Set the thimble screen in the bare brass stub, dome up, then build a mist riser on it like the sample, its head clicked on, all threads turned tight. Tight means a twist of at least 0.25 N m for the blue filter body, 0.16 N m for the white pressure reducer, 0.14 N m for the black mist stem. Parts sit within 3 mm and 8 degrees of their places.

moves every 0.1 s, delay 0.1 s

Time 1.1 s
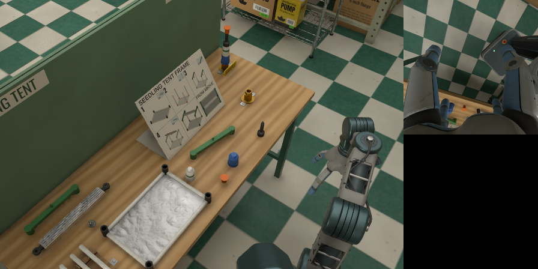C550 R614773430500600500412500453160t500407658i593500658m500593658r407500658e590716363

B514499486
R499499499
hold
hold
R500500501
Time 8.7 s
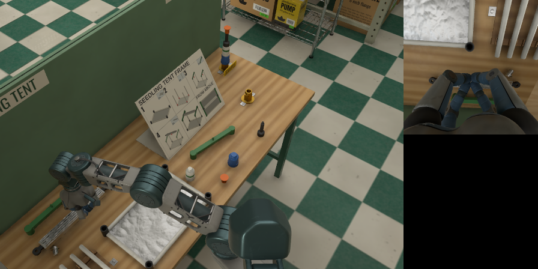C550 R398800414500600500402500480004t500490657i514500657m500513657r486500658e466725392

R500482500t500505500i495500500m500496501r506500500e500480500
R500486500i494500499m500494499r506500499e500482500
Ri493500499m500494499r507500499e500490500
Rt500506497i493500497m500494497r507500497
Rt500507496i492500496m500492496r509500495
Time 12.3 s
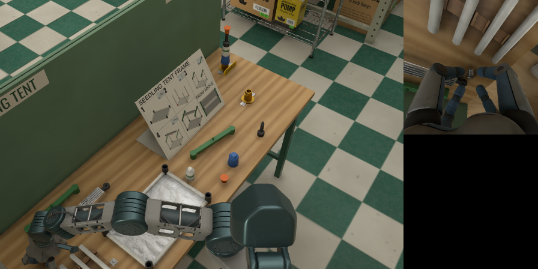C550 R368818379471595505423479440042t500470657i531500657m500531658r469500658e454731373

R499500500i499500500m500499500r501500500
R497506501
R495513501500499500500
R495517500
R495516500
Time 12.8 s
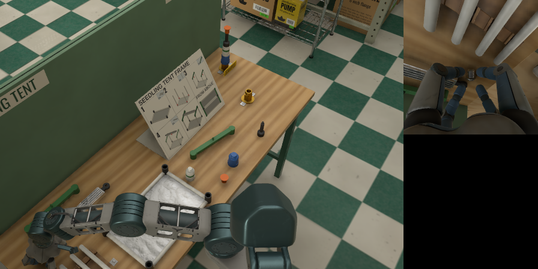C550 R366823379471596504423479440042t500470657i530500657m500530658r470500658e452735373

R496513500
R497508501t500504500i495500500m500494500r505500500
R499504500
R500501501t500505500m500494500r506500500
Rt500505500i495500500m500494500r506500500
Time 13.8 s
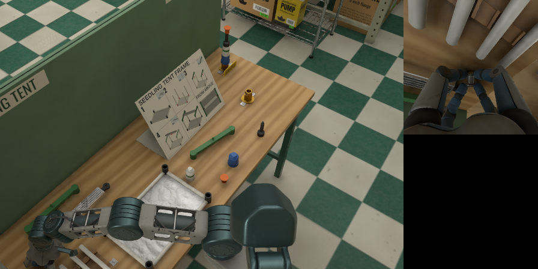C550 R364827379471595504423479440027t500477658i522500658m500523658r476500658e451738372

Rt500503498i495500498m500492498r508500498
hold
Rt500503498i495500498m500492497r507500497
Rt500504498i495500497m500491496r508500496
Ri494500497r509500496
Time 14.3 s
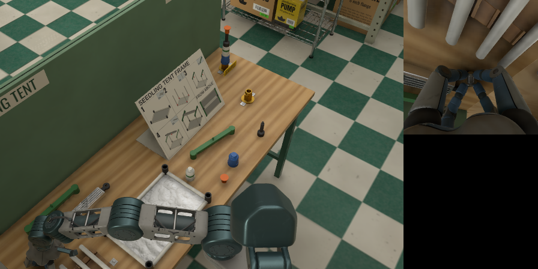C550 R364827379470595504423479440025t500478657i522500657m500522658r478500658e451738372

hold
hold
R501498500
R502496500
R502492500
R503489500499502500500r505500498
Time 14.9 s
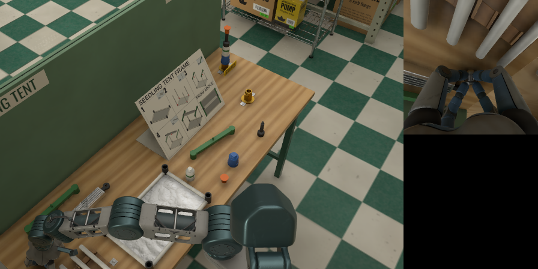C550 R365826379471595504423479440018t500480656i519500655m500517656r482500656e451737372

R504485499496512500500r503500499
R506481498493524499500t500501500
R508479499489538498500t500500502i502500503m500501503r498500503
R510478499486548497500t500500502i501500503r498500503
R515477499486552497500t500501502m500500503r500500503
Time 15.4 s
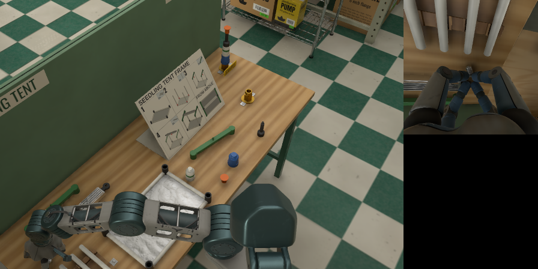C550 R369815379475597504403475491014t500481657i517500657m500514657r484500656e453729372

R519477498487553497500t500504501i497500501m500497501r503500501e511483502
R521481499488550497500t500505500i496500500m500495500r504500500e511485504
R513489501493531498500t500506500i495500500m500495500r505500500e507490502
R504497500t500506500i495500500m500495500r505500500e501497500
R500501499499501499500t500505500i495500500m500494500r505500500e498500500
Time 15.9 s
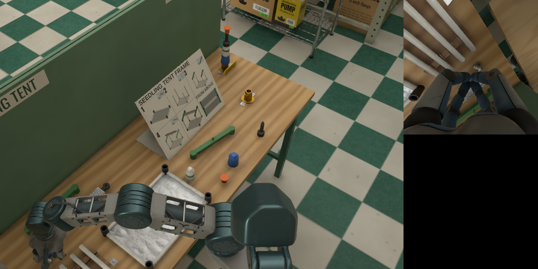C550 R376808378481598503419482556005t500487658i514500658m500511658r487500658e458722373

Rt500506499i494500499r507500499
Rt500506499i493500499
Rt500504498i495500498m500493497r506500497
Rt500506497i492500496m500490495r510500495 B503500500
Rt500507497i491500496 B514500500
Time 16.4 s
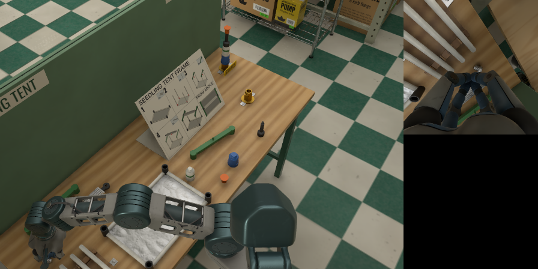C550 R376808379481598503419483556001t500490659i512500659m500510660r489500659e457722374

Rt500507497 B529500502
B539501508
Rt500506497i492500496m500491495 B541501511
B533501510
B518501509
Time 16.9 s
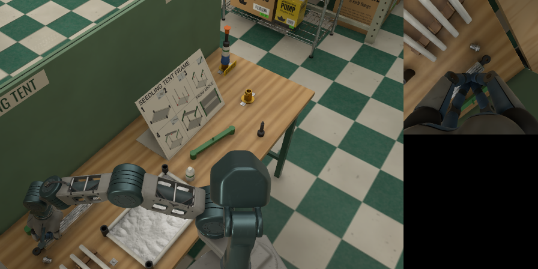C550 R368808398482598503420483557001t500490659i512500659m500510659r489500659e449722392

Rr509500496
Rm500492496
Rt500505497
Ri493500496
Rm500492495r508500495
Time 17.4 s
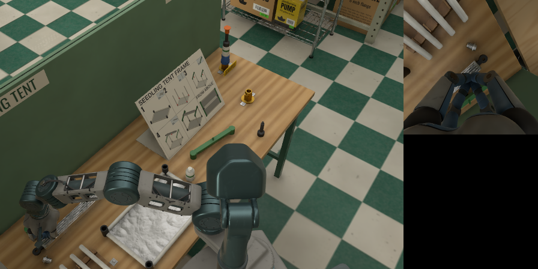C550 R367808396481598502419483556001t500490659i512500659m500510659r489500660e448722391

hold
hold
Rm500493496
hold
hold
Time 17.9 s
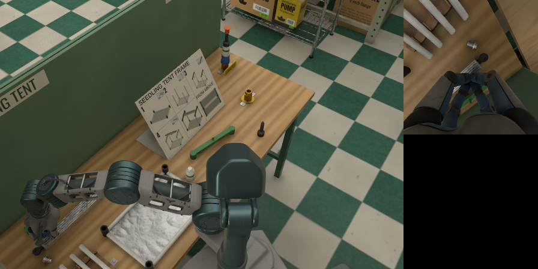C550 R367808396481598503419483556001t500490659i512500659m500510659r489500659e448722391

R499502493499503498500t500503497i494500496m500494496r506500496 B500500500
R498506485498507496500t500495499i502500498m500503498r498500498
R498510475498511494500t500484499i514500499m500516499r485500499
R497513472498514493500t500480499i520500499m500522499r479500499
R497517471498515493500t500483500i517500500r482500500
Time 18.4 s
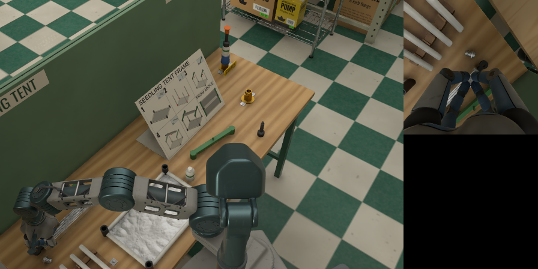C550 R367812387490599502427491568026t500477657i522500657m500522658r478500658e443727385

R497520475498515493500m500510500r490500500
R498518483498512494500t500497500
R499514491499509495500i501500500
R500508497t500501500r501500500
R500503499500502499500r501500500
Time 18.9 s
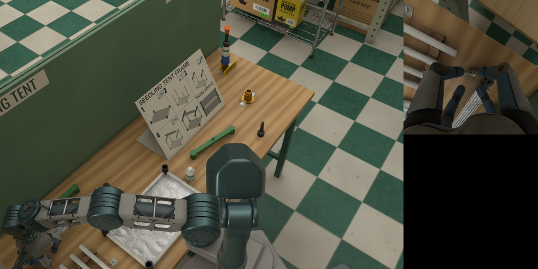C550 R366820379500600500442500581044t500468657i532500657m500531657r468500658e436736379

Ri499500500
Rt500501500m500499500r501500500
R500501500
R500505501
R500511501
R499515500
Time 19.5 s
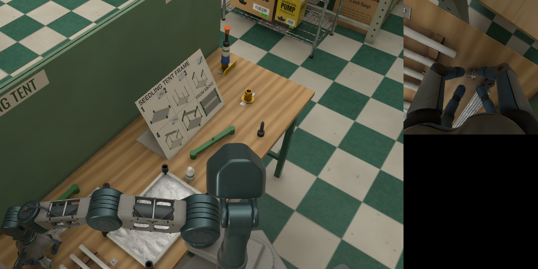C550 R366822379500600500442500582042t500469657i531500657m500531657r469500657e435738378

R499515500
R500513500
R501509500
R501505500
R500502500
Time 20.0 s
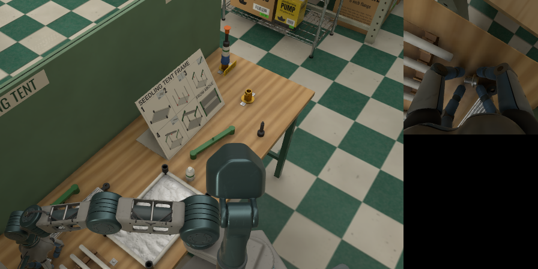C550 R366828379500600500442500582042t500470657i531500657m500530657r469500657e435741378

hold
Rt500504500i495500500m500495500r505500500
hold
Rt500504500m500495500r505500500
Rt500504500i495500500m500495500r505500500
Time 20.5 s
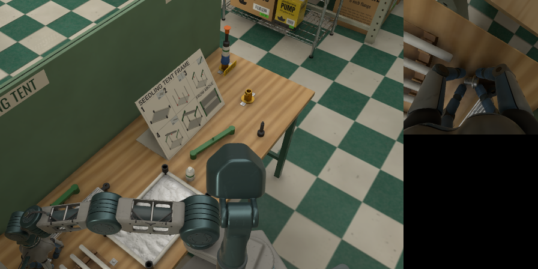C550 R366828379500600500442500582035t500473657i527500657m500527657r473500657e434741378

Rt500504500i495500500m500495500r505500500
Rt500504500i495500500m500495500r505500500
Rt500502500i501500500m500499500r505500500
Rt500502499i496500498m500495498r504500498
Rt500503498i493500497m500493497r506500497
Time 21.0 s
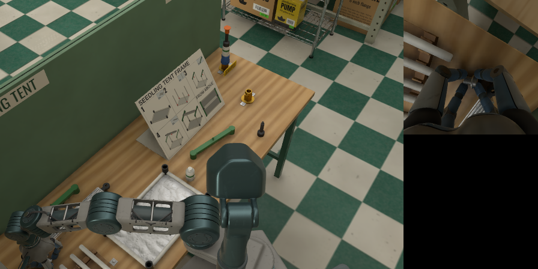C550 R366828379500600500442500582028t500476658i524500658m500523658r478500658e434741378

Ri494500497m500494497r505500497
Ri495500498
hold
hold
R500498500
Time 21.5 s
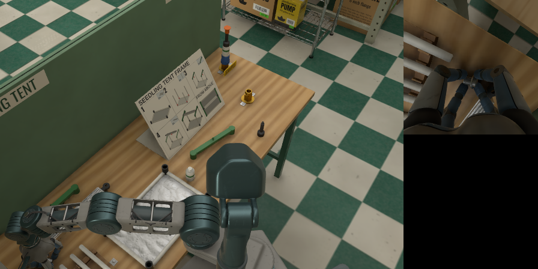C550 R366829379500600500442500582027t500476657i523500657m500522657r478500657e434741378

R500496500i495500498
R500491500
R501484500
R502472501r505500498
R505462503
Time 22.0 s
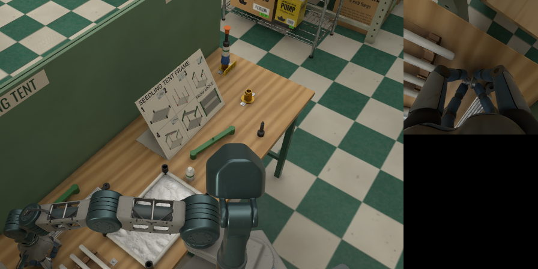C550 R366823379500600500442500581027t500476657i523500657m500522657r478500657e435739378

R514459507
R524462510e524465515
R532468514
R537475517
R540482517
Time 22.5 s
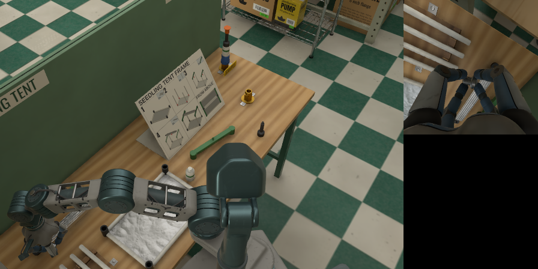C550 R379803385499600501442499582027t500476657i523500657m500522657r478500657e449717386

R542486517
R540490517
R536494516
R526497512
R516498507
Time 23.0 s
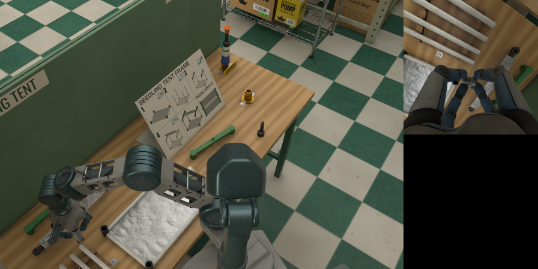C550 R398798393499600500442499582027t500476657i523500657m500522657r478500657e465705393

R507500503
hold
hold
hold
hold
B500500496
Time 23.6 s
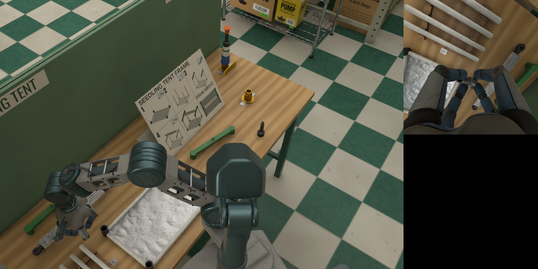C550 R400798394500600500442500582027t500476657i523500657m500522657r478500657e466704394

B500500488
B500500479
R501499501 B500500471
B500500463
B500500456
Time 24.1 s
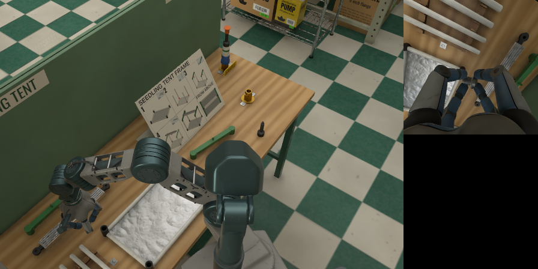C550 R404798404500600500448500585027t500476657i523500657m500522657r478500657e471704401

B500500450
R500500501 B500500444
R501500501 B500500438
B500500433
B500500428
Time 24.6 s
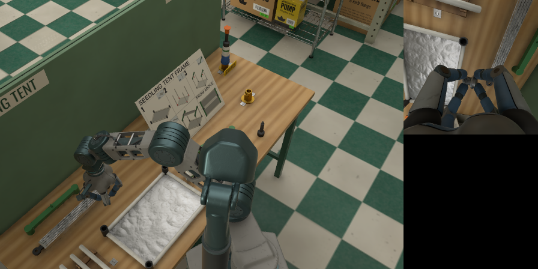C550 R420798433500600500468500595027t500476657i523500657m500522657r478500657e485704416

R500500500 B500500425
B500500422
Rt500504499i494499498m501495498r505499498 B500500420
B500500419
B500500419
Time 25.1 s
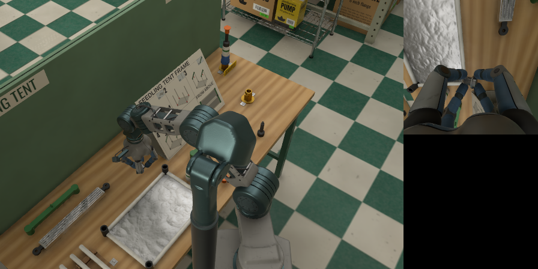C550 R451798466500600500497500600027t500477657i523500657m500522657r478500657e508704430

B500500419
B500500421
B500500423
B500500427
B500500431
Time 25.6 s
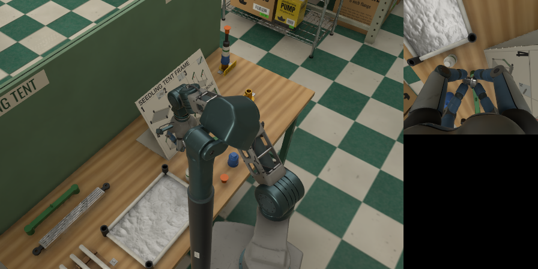C550 R491798489500600500527500596027t500477657i523500657m500522657r478500657e535704437

B500500436
B500500441
Rt500504498i494499498m501495498r505499498 B500500447
Ri494499498m501495498r504499498 B500500454
Ri494499498m501495498r504499498 B500500461
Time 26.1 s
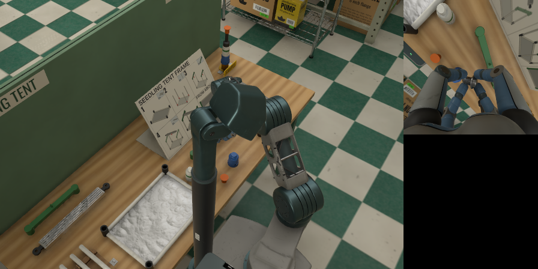C550 R525798497500600500548500587026t500477657i523500657m500522657r478500657e555704437

R499500500i494499497m501495498r505499498 B500500469
Ri494499497m501495498r505499498 B500500476
Ri494499497m501495498r505499498 B500500485
R499499500i495499498m501495498r505499498 B500500493
B503500499
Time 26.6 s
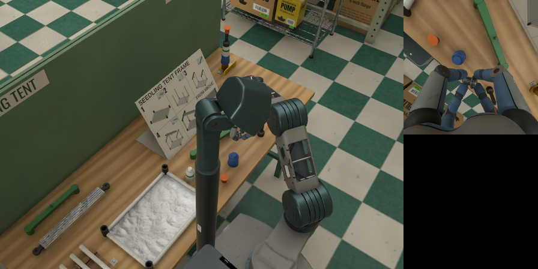C550 R539798498500600500556500583026t500477657i523500657m500522657r478500657e562704436

R499500500 B510500500
Ri494499498m501495498r505499498 B520500500
Ri494499498m501495498r505499498 B529500500
Ri494499498m501495498r505499498 B537500501
Ri494499498m501495498r505499498 B545500501
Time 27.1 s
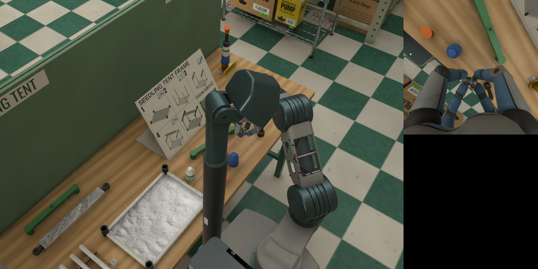C550 R547798506500600500557500582026t500477657i523500657m500522657r478500657e571704445

Ri494499498m501495498r505499498 B552500500
Ri494499498m501495498r505499498 B557500500
Ri494499498m501496498r505499498 B561500500
Ri494499497m501496498r505499498 B565500500
Ri494499497m501495498r505499498 B567500499
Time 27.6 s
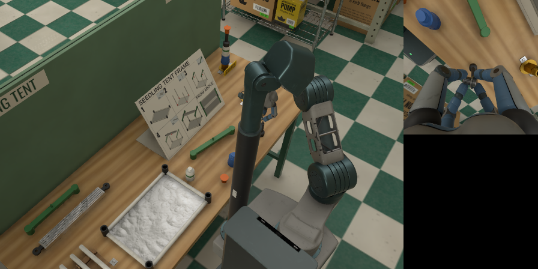C550 R568798528500600500557500582026t500477657i523500657m500522657r478500657e593704469

Ri494499497m501495498r505499498 B568500499
Ri495499498m501495498r505499498 B567500500
B564500500
Ri495499498m501495498r505499498 B561500500
Ri494499498m501495499r505499498 B556500500
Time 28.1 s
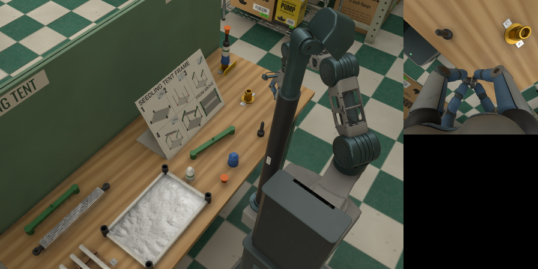C550 R594798555500600500557500582026t500477657i523500657m500522657r478500657e618704496

Ri494499498m501495499r505499498 B550500500
Ri494499498m501495498r505499498 B543500499
Ri494499498m501495498r505499498 B535500500
Ri494499498m501495498r505499498 B527500500
Ri494499498m501495498r505499498 B518500500
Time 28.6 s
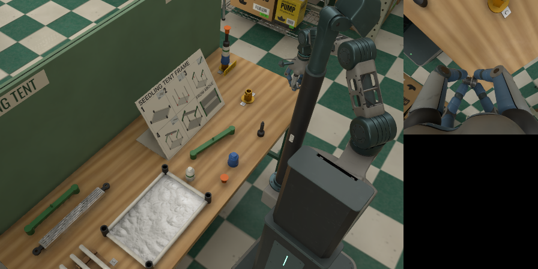C550 R610798573500600500557500582026t500477657i523500657m500522657r478500657e634704512

Ri494499498m501495498r505499498 B509500500
Ri494499497m501495498r505499498 B505500506
Ri494499497m501495498r505499498 B509500520
R499500500i494499497m501495498r505499498 B517500538
Ri495499498m501495498r505499498 B524501552
